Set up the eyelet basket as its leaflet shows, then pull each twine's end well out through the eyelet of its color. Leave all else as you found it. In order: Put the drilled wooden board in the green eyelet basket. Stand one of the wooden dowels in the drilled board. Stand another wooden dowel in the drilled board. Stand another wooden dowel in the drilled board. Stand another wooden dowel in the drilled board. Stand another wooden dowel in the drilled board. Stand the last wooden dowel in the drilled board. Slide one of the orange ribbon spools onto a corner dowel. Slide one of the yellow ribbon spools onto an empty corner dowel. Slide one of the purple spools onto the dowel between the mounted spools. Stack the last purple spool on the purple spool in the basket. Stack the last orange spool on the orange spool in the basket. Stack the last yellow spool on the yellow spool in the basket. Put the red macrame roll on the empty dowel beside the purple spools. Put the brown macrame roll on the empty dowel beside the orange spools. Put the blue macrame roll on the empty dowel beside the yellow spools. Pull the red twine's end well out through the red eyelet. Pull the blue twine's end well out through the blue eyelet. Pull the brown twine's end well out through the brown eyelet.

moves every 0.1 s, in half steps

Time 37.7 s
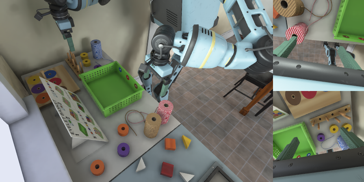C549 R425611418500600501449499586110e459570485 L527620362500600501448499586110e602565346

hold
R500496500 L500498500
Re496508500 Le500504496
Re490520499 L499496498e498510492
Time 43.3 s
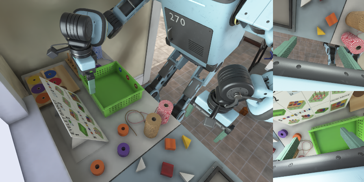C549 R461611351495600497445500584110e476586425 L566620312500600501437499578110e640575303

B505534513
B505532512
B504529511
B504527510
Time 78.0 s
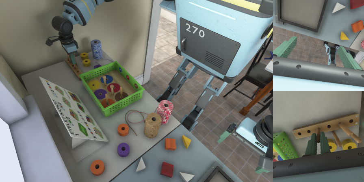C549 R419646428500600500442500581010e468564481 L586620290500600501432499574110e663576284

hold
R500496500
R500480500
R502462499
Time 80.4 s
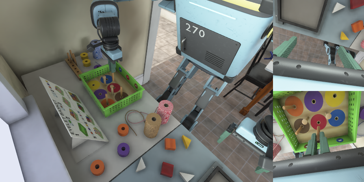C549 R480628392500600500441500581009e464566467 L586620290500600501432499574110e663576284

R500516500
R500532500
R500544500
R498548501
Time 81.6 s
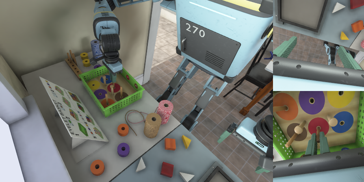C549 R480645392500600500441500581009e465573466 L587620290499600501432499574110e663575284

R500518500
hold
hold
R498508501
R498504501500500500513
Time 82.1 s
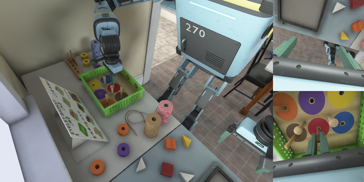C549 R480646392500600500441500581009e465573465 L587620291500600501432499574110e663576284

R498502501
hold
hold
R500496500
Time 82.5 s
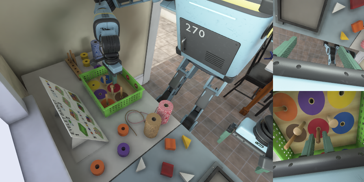C549 R480646392500600500441500581022e465574465 L586620290500600501432499574110e663576284

R500480500e496484500
R498462501
R484450513
R467448527
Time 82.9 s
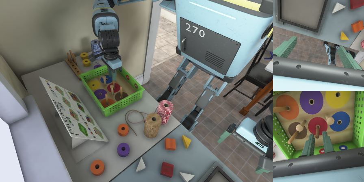C549 R478639393500600500441500581022e465569467 L586620290500600501432499574110e663575284

R442468545
R424490557
R418500563
R416502564
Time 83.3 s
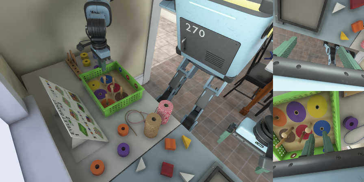C549 R463634404500600500441500581022e467563480 L586620290499600501432499574110e663575284

R416502564
R418500563
R418500563
R416500564
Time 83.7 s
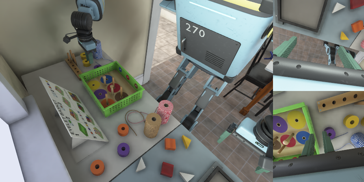C549 R445635419500600500441500581022e471559488 L586620290499600501432499574110e663575284

R416500564
R418500563e503486510
R421502564
R422500558
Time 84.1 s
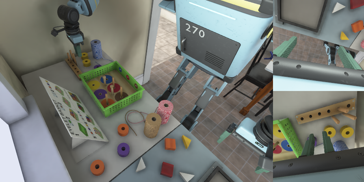C549 R427635433501600500441500581022e472557491 L586620290500600501432499574110e663576284

R439500547
R460500531
R481500515
hold
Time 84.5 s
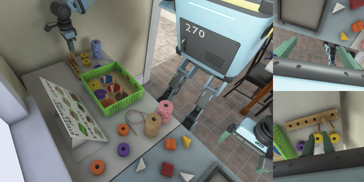C549 R417635440500600500441500581022e471558490 L586620290500600501432499574110e663576284

hold
R497514499
R497530499
R498538501
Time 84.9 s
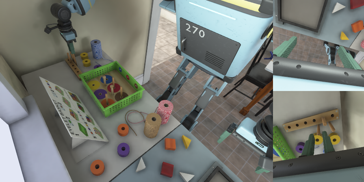C549 R416638440500600500441500581022e471559489 L586620290500600501432499574110e663576284

R500540500
R500538500
R500532500
R500518500
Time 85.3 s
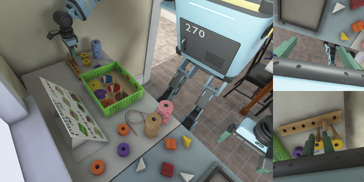C549 R416646440500600500441500581022e470562487 L586620290500600501432499574110e663576284

hold
hold
R500500500500500500478
hold
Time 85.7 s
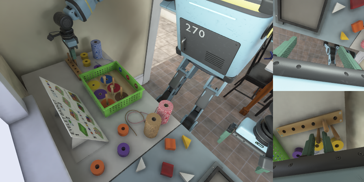C549 R416647440500600500441500581014e470562487 L586620290500600501432499574110e663576284

hold
hold
R500496500
R500480500
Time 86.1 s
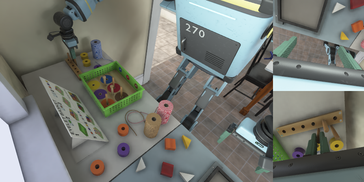C549 R416646440500600500441500581009e470562487 L586620290500600501432499574110e663576284

R504462498
R515448485
R526442468
R541448446
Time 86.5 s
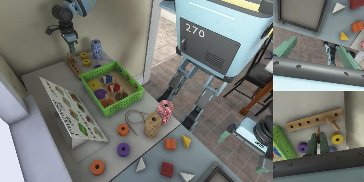C549 R419636437500600500441500581009e471559489 L586620290500600501432499574110e663576284

R553460430
R558466423e491494484
R560466422e488494477
R560468422e485498472
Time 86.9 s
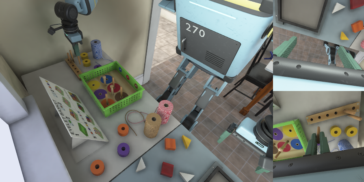C549 R432627420500600500442500581009e469557486 L586620290500600501432499574110e663575284

R563476423
R562484421
R561494419
R563506418
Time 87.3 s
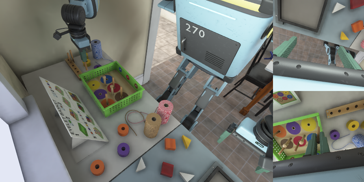C549 R445624403500600500442500581009e465560476 L586620290500600501432499574110e663576284

R563512418
R561514419e486518432
R557514426e489514433
R545512441
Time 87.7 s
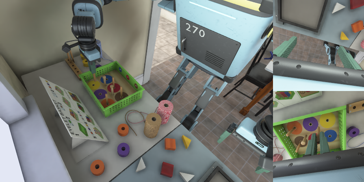C549 R459626385500600500441499581009e462564461 L586620290500600501432499574110e663575284

R531508460
R515504481
hold
hold
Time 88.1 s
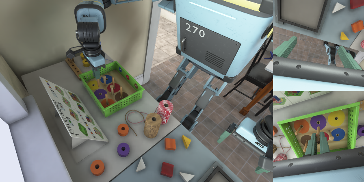C549 R463628380500600500441500581009e462566456 L586620290500600501432499574110e663575284

hold
hold
R500514500
R501532497
R501544497
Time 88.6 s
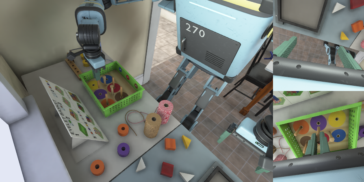C549 R463631380500600500441500581009e462567456 L586620290500600501432499574110e663575284

R499548498
R498542501
R500534500
R500524500
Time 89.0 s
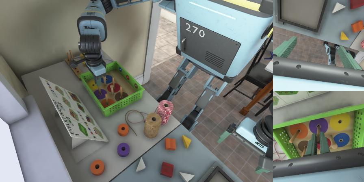C549 R463640379500600500441500581009e463571455 L586620290500600501432499574110e663575284

R500518500
R500518500
R500520500
R500524500
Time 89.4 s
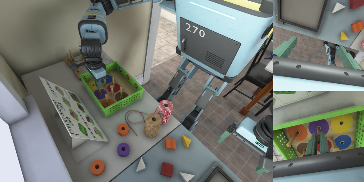C549 R463644379500600500441500581009e464573455 L586620290499600501432499574110e663575284

R500528500
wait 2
R501512502
hold
R500510500
R500506500
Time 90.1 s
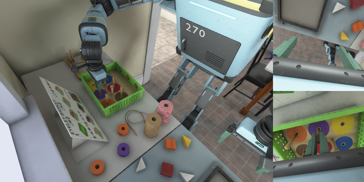C549 R463646379500600501441499581009e464574454 L587620291499600501432499574110e663575284

R500502500499500498513
hold
hold
hold
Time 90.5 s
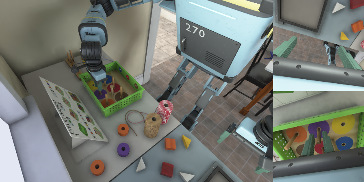C549 R463646379500600500441500581022e464574454 L586620290500600501432499574110e663575284

R501496502
R501482502e495484503
R498464501
R491448512
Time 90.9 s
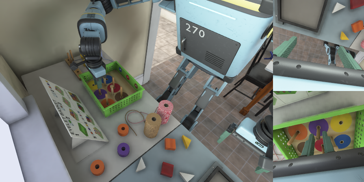C549 R463641380500600500441500581022e463571455 L586620290500600501432499574110e663576284

R480444529
R459464554
R444490573500500500500
R439502581
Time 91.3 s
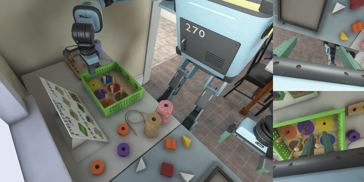C549 R453634393500600500441500581022e464566466 L586620290499600501432499574110e663576284

R439502581
R438500579e514476556
R438502579501500502500
R438502579
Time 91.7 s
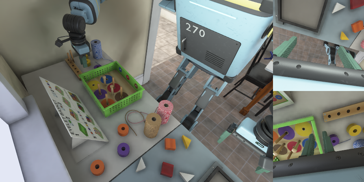C549 R439635411500600500441500581022e467562479 L586620290499600501432499574110e663575284

R439502581
R437500582
R437500582
R439502581
